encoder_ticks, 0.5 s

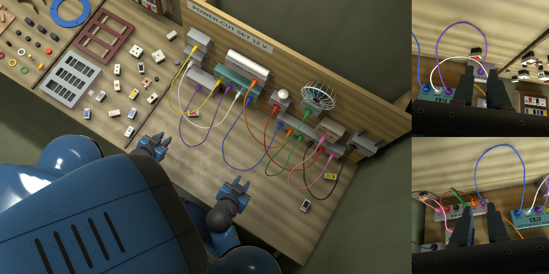R joints -51 -33 142 -34 -79 48, 331 -100 207, 71 1 -71, 0 100 1, 24. L joints 5 -43 136 4 -48 -7, 333 225 147, 70 0 -71, 0 100 1, 24. Torso joints 756. Base. Camera 90 -120 1530, 23 15 -96, 53 -85 -1
1467,1677,3664,1663,1149,2599,24,2104,1555,3590,2098,1507,1972,24,756,0,0,2048

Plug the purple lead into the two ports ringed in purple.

done
